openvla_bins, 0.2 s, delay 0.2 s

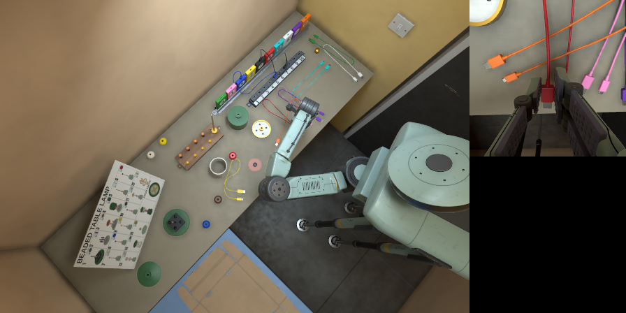R 289 -139 1439, -2 23 97, 73 -67 17, 16. Base. Camera 1440, 1 -23 -97

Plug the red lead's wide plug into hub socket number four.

125 110 124 149 108 133 19 128 128 128
